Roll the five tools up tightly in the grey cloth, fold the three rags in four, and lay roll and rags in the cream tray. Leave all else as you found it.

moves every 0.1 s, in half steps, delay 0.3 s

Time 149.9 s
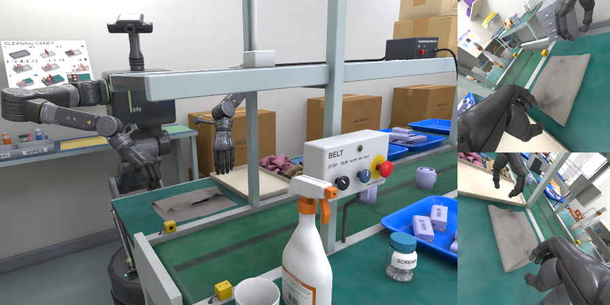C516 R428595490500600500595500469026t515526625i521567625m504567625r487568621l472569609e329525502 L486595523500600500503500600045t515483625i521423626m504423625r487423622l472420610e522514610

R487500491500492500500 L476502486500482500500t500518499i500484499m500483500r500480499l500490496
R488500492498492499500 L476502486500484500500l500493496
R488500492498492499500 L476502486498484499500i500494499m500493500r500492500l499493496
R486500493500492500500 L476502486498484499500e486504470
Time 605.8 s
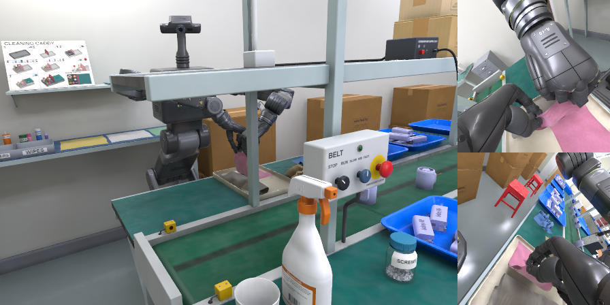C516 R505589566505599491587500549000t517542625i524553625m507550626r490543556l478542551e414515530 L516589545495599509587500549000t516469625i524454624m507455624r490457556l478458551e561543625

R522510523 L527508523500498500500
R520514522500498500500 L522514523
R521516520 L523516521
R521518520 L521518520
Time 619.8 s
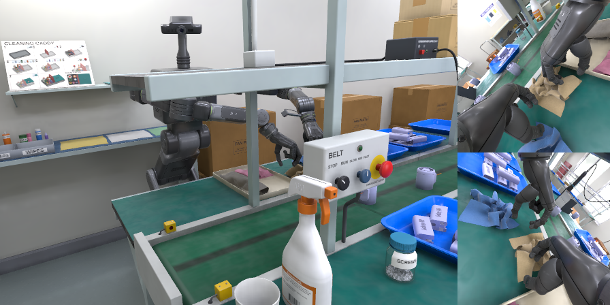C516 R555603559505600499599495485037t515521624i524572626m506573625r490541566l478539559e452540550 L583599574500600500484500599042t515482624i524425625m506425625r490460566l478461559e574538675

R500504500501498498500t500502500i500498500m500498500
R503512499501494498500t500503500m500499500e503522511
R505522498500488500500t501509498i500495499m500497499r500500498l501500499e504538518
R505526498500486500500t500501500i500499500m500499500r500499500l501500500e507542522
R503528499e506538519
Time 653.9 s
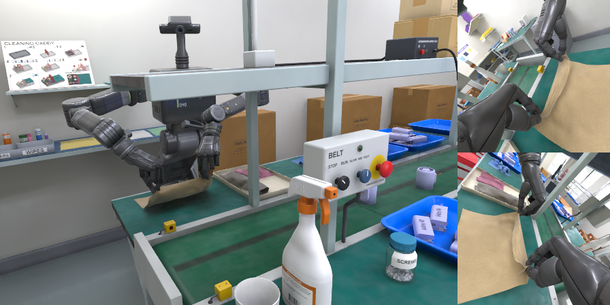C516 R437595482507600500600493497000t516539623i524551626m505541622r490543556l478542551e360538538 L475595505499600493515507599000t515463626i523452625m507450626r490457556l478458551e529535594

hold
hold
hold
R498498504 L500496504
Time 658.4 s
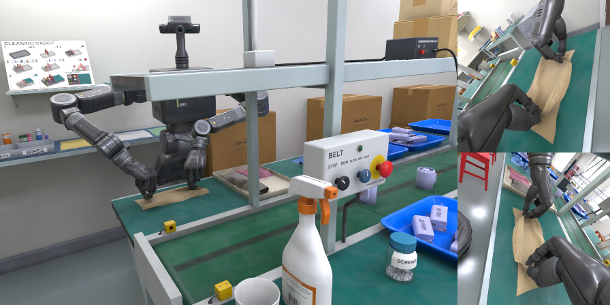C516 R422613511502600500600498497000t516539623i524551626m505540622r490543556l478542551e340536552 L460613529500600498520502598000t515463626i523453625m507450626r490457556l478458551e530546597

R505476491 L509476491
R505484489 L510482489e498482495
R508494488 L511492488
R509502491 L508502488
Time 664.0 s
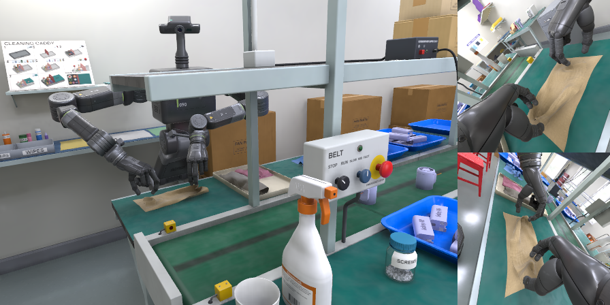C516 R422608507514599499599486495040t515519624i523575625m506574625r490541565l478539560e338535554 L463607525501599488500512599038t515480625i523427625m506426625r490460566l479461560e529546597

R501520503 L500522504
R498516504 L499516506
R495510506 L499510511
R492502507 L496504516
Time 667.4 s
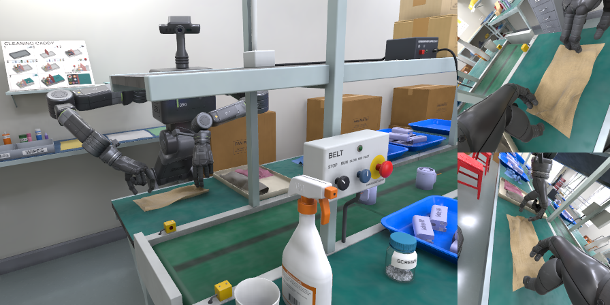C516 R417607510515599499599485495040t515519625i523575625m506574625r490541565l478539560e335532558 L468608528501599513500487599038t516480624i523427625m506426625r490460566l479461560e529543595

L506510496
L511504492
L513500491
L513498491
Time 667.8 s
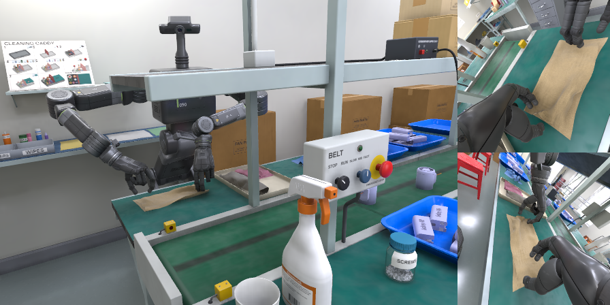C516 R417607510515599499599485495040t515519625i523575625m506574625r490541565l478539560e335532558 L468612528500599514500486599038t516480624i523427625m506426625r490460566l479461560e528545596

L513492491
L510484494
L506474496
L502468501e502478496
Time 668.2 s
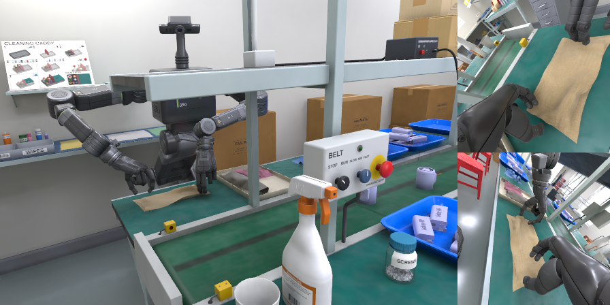C516 R417607510515599499599485495040t515519625i523575625m506574625r490541565l478539560e335532558 L470613526500599514500486599038t516480624i523427625m506426625r490460566l479461560e529545596

L502468501
L501472503
L501482503
hold
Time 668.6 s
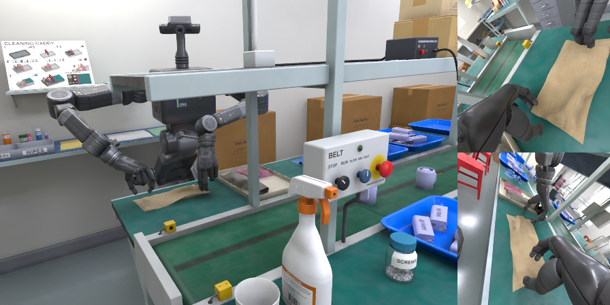C516 R417606510515599499599485495040t515519625i523575625m506574625r490541565l478539560e335532558 L471608525500599514500486599038t516480624i523427625m506426625r490460566l479461560e530541595

hold
hold
R506496505500496500500i500499501 L499498502499506502500t499501500i500499500
R512496511497490501500 L498498499499514502500
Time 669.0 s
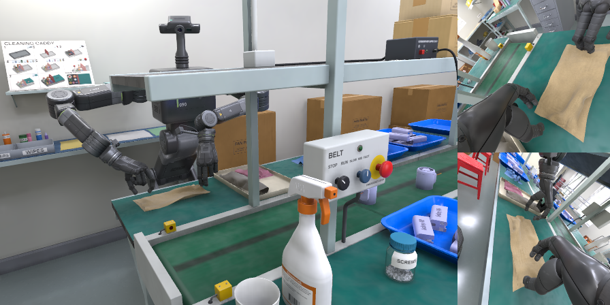C516 R417607510515599499599485495040t515519625i523575625m506574625r490541565l478539560e335532558 L472605525500599514500486599038t516480624i523427625m506426625r490460566l479461560e530540595

R520496514497484501500i500499500 L497498496498522504500
R527496518496480503500 L498498495495528504500
R528496519496478503500 L496498494496530507500
R528496521495478504500 L496498494497532505500
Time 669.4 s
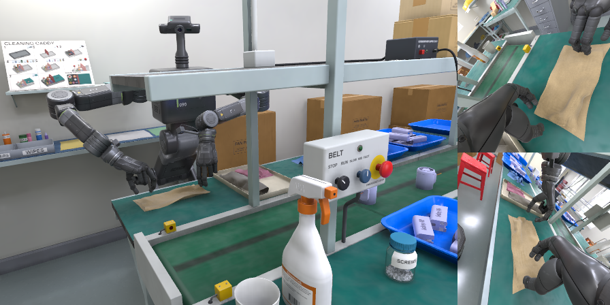C516 R419606512515599499599485501040t515519625i523574626m506574625r490541565l478539560e336533557 L471605524500599514508486599039t515480624i523426625m506426625r490460566l479461560e531541596

R528496521496476503500 L496498495497532505500
R528496521496476503500 L496498495496532507500
R528498521498478504500 L498498495496530507500e502504501
R528498521497478505500 L496498494497532505500
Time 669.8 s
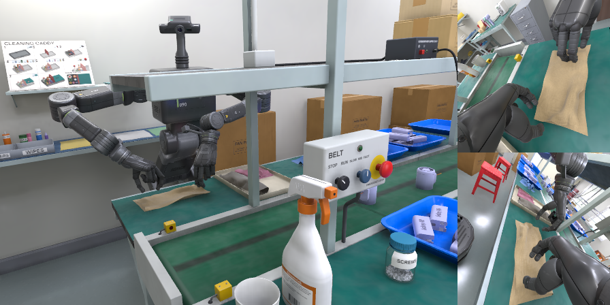C516 R424606515513599499598488517040t515519625i523574625m506574625r490541565l478539560e339535554 L470605523499599512530489595039t515480624i523426625m506426625r490460566l479461560e532542597

R528498523495476504500 L496498494497532505500
R528496521496476503500e521504481 L494498495497532505500
R528496521496478503500 L496498495496532507500
R528496521496478503500 L496498495496532507500
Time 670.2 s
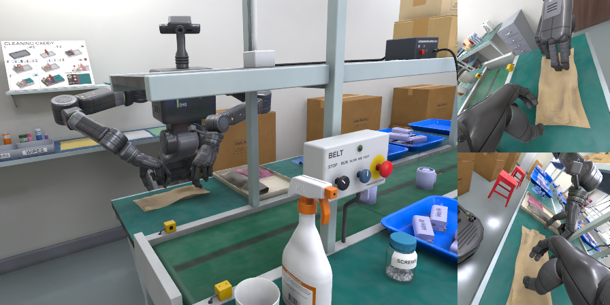C516 R430606519510599498594491533040t515519625i523574625m506574625r490541565l478539560e343537550 L469605521498599510550492586039t515480624i523426625m506426625r490460566l479461560e532543597

R527498523495478504500 L498498495497532505500
R528498521496478503500 L497498496495532504500
R528498521496478503500 L497500496495530504500
R529500522496478503500 L499502497497528505500
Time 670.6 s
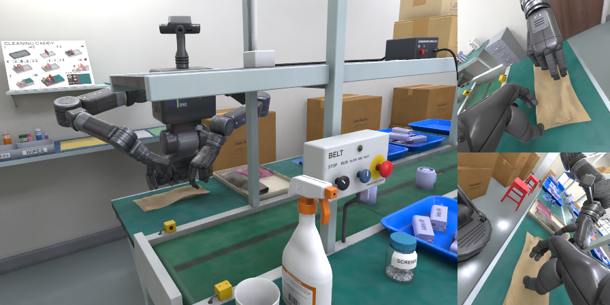C516 R435606523509600497588494547040t515519625i523574625m506574625r490541565l478539560e347539547 L469605519496599509568496573039t515480624i523426625m506426625r490460566l479461560e529547597

R533502524496482503500 L498504499498518504500
R538504526496488503500 L498506499
R541506530496492500500 L500508500
R541506530496492500500 L499508502500500500500
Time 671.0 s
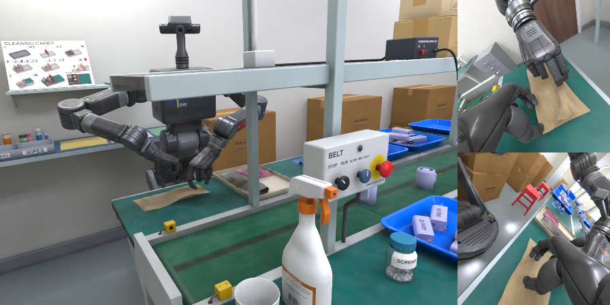C516 R441607527507600496580497560040t515519625i523574625m506574625r490541565l478539560e352541543 L468606518494599508580500560039t515480624i523426625m506426625r490460566l479461560e526550596

R541508530496492500500 L501510503
R540508527496492500500e531506484 L501510503
R533506524497494501500 L501508503
R525504517497496501500 L499504502
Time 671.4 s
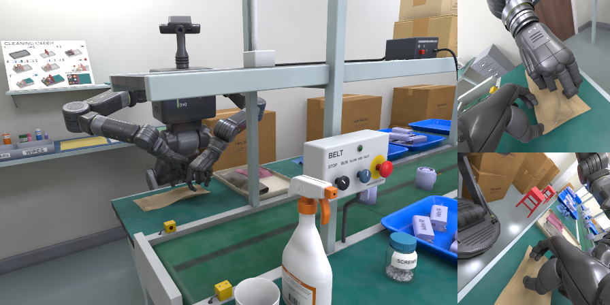C516 R449609532507600494576499565040t515519625i523574625m506574625r490541565l478539560e358543540 L468608518494599508581500559039t515480624i523426625m506426625r490460566l479461560e524551596

R512500511
R504498505
hold
hold
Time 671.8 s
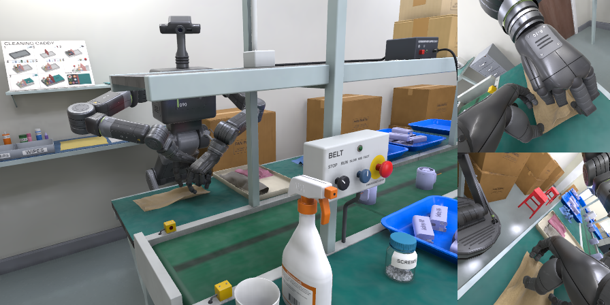C516 R454610535507599492574500567040t515519625i523574625m506574625r490541565l478539560e362544538 L468610518494599508581500559039t515480624i523426625m506426625r490460566l479461560e524552596

R501502503 L501500503
R499504502 L501504503
R499508502 L501508503
R499512502 L501510503
R499514502 L500512504
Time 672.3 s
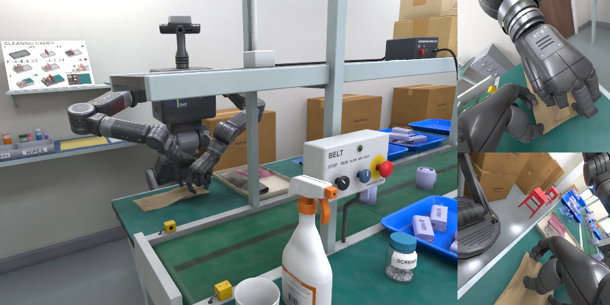C516 R454610535507599492574500567040t515519625i523574625m506574625r490541565l478539560e362544538 L468610518494599508581500559039t515480624i523426625m506426625r490460566l479461560e524552596

R499514502 L500512504
R499510502 L500510504
R498508504 L501506503
hold
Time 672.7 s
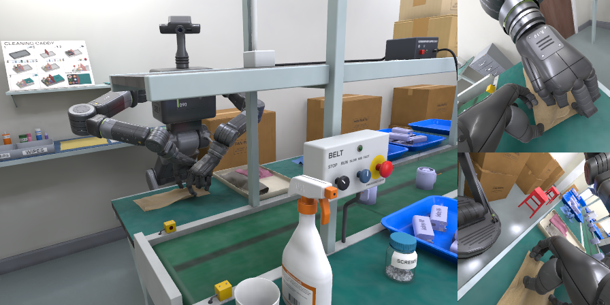C516 R454613535507599492574500567040t515519625i523574625m506574625r490541565l478539560e363546539 L468613518494599508581500559039t515480624i523426625m506426625r490460566l479461560e523553596

Rt500501500 Lt501500500
hold
Lm501500500
Ri501500501
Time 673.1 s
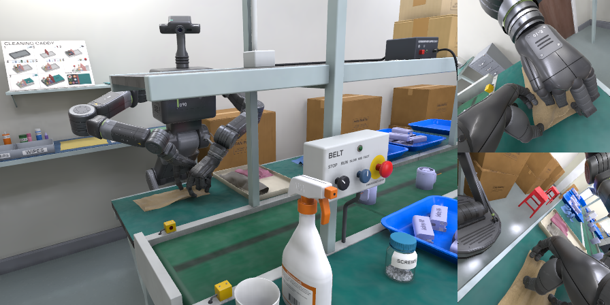C516 R453614535507599492575500567040t515519624i523574625m506574625r490541565l478539560e362546539 L468614518494599508581500559039t515480624i523426625m506427625r490460566l479461560e522554596

R497504501t500505500i501496500m500495500 L499502502t500495500i500504500m500504500
R496506500 L497502501
R495506497t500505500i500495500m500495500 L496502500
R493506496t500506500i500495500m500495500 L494502499t500495500i500504500m500504500
R493506496i500495500m500495500 L495502497t500495500m500504501
R491506495t500506500i500493500m500495500 L493502496t500494500i500504501m500504501
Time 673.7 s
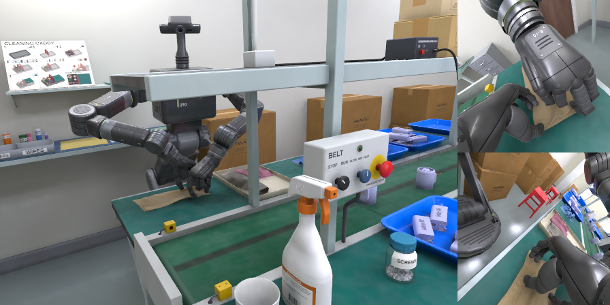C516 R453614535507599492574500567034t515522625i524572625m506570625r490541565l478539560e362546539 L467614518494599508581500559034t515480625i523430625m506430625r490460566l479461560e522554596

R493506496t500506500m500495500 L495502497t500499499i500504500m500505500
R493506496t501506499i499493499m500495500 L494502499i500505500m500505500
R491506495t500506500i499491499m500495500 L494502499i500506500m500505500
R489506495t500505500m500495500 L495502497m500504500
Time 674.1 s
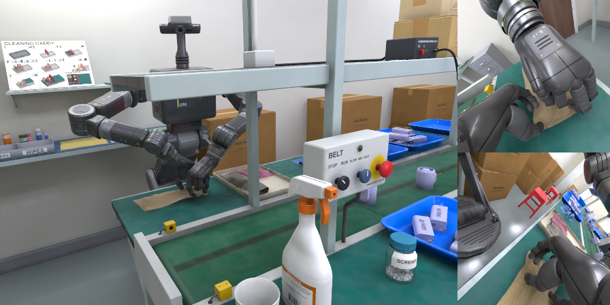C516 R452614534508599493574499567024t515528625i524571626m506564625r490541565l478539560e362546539 L466614517494599508581500559028t515478625i523434626m506436625r490460566l479461560e520553595

R491506495t500504500i500493499m500495500 L496502498i500505500m500504500
R493506496t500505500i500493500m500495500 L496500500i500506500m500504501
R493506496t500505500m500495500 L496500500i500506500m500504501
Rt500505500i500493500m500494500 Li500506500m500504501
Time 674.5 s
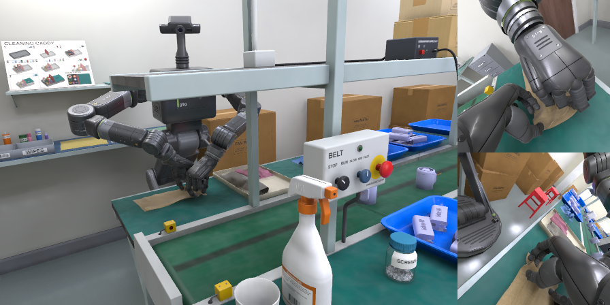C516 R451614533508599493574499567012t515534625i524565626m506558625r490541565l478539560e361546539 L465614516494599508581500559024t515480624i523440626m506441625r490460566l479461560e518554594

Rt500505500i499490499m500494500 Li500506499m500505500
R496506500t500506499i499489498m500494499 Li500506499m500505500
Rt500507499i499489498m500494499 L503500504t500500501i500506499m500505500
Rt500507499i499490498 Lm500505500
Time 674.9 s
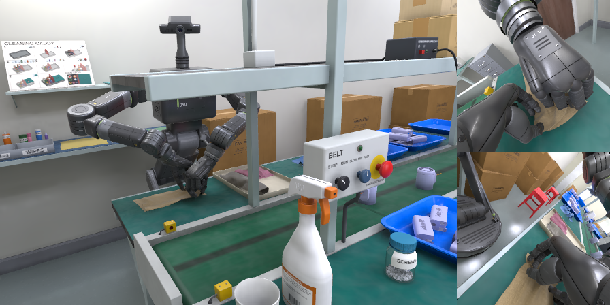C516 R451613533508599493574499567003t515538625i525562627m506552626r490541565l478539560e361545539 L464614516494599508581500559016t515479624i524448626m506446625r490460566l479461560e518553594

Rt501507498i499494498m499496498 Lt500495500i499501500m500501499
Rt501515495i498491497m499492496r500500498l501500498 Lt501486498i498504499m500504498r500500498l500500498
Rt502521492i497489496m498488494r500500497 Lt502480495i498507497m499507496r500500497l501500497
R497504501t502522492i497488496m498487494l501500497 Lt501480495i498508497m499508497
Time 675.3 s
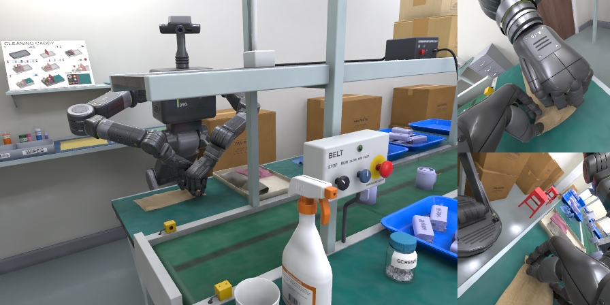C516 R451613533508599493574499567000t515538626i525555627m507551627r490541565l478539560e361545539 L464614516494599508581500559010t515478625i524453625m506452625r490460566l479461560e518553594

Rr500500497 Lr500500497l501499497
Rm501489494r499500497l501500498 L502498501t501485496m500507497r500500497
Rl500500498 Lt501484496l500500498
Rr500500497l500500498 Lt501483495r500500497l500500498
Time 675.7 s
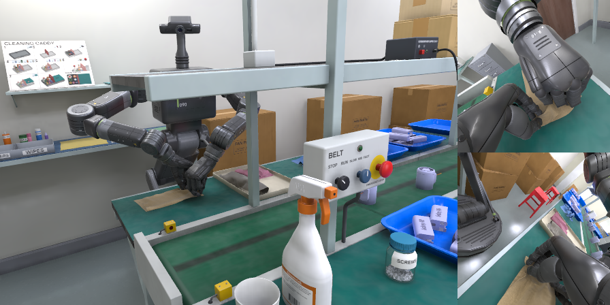C516 R450614533507599492574500567000t515541625i524553626m502548626r491541562l479539557e361545539 L464614516494599508581500559000t516470624i523455624m505455624r490460563l479461557e518553594

Rl500500498 Ll500500498
Rr500501497l500501498 Lr500500497l500499498
Rl500501498 Ll500499498
Rl500501498 Lr500499498
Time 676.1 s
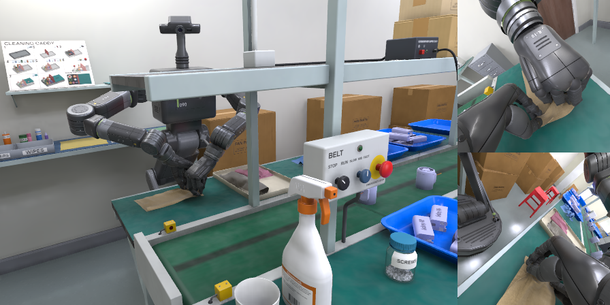C516 R451614532507599492574500567000t517542625i524553626m507550627r490541559l479540554e361545539 L464614516494599508581500559000t516469624i523455624m507455624r491460560l479460554e518553594

R498502504r500501499 L501496503l500499499
R498496504r500501499l500501499 L501490503r499499499l500499499e504490497
R498486504l500501499 L501482503r499499499
R500476504r499501499 L501474503
R501468503t500516493i498492496m498489494 L500468504r500498499
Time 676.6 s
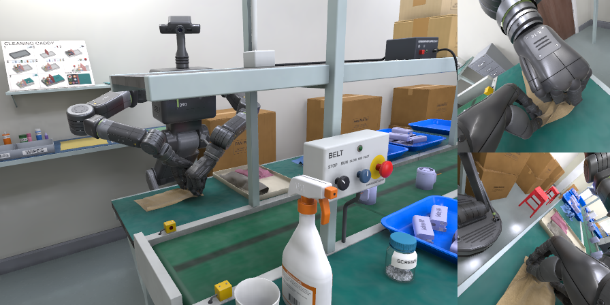C516 R450613532507599492574500567000t517542625i524553626m507550627r490542557l478541552e361545539 L464613516494599508581500559000t516469624i523455624m507455624r490459557l478459551e518553594

R501462503t499511496i498495498m499492496 L499460502
R501458503t499509497 L499456502
R501456503i498495498m501493496 L501456503
R499460502 L503460504
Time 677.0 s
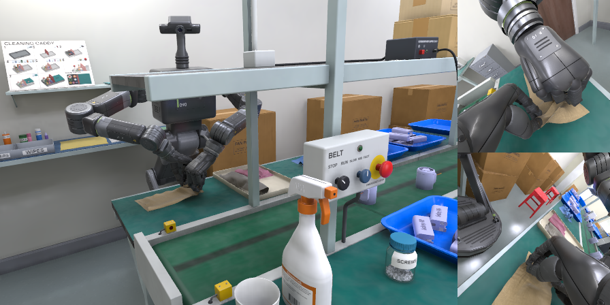C516 R450608533507599492574500567000t517542625i524553626m505550627r489543556l478542551e360543539 L464608516494600508581500559000t516469624i523455624m507455624r490457556l478458551e521550594

R501468503r500500501 L501466503
R501478503l501500501 L499478502
hold
hold
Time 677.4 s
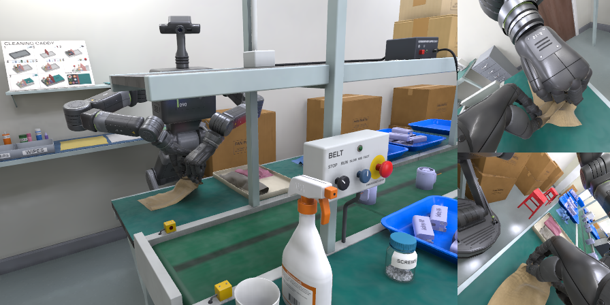C516 R450601533507599492574500567000t518542625i524553626m507551627r489543556l478542551e359541539 L464600516494600508581500559000t516469624i523455624m507455624r490457556l478458551e522546593

L501498503
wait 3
R503500499e504496497 L503502499
R506502496e507496495 L506504496
R509504491 L509508491
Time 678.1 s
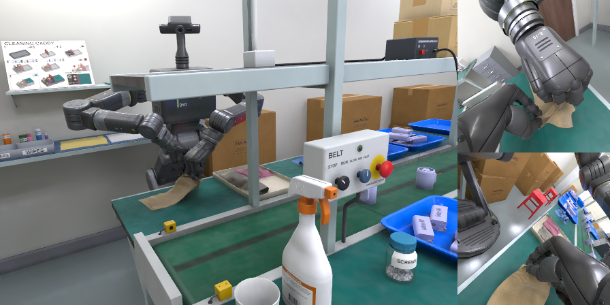C516 R450599533507599492574500567000t518542625i524553626m507551627r490543557l478542552e359540539 L464599516494599508581500559000t516469624i523455624m507455624r490457556l478458551e522546593

R511508488 L513512488
R512510486 L513514488
R512510486 L511516488
R512510486 L511516488
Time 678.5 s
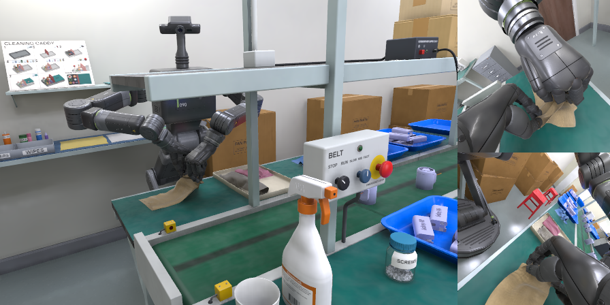C516 R452601531507599492574500567000t518542625i524553626m507551627r490543557l478542552e360540538 L466601514494599508581500559000t516469624i523455624m507455624r490457556l478458551e521547593

R511510488 L511516488
R510510489 L510516489
R509510491 L509518491
R509510491 L509518491
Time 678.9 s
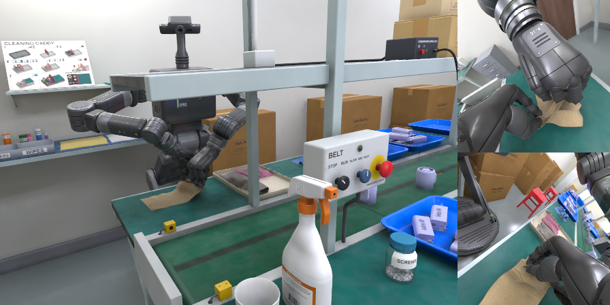C516 R454603527507599492574500567000t518542625i524553626m507551627r490543557l478542552e364542537 L468605511494599508581500559000t516469624i523455624m507455624r490457556l478458551e516548592

R507512490 L509518491
R509512491 L509518491
R508512493 L509518491
R507508495 L507514495
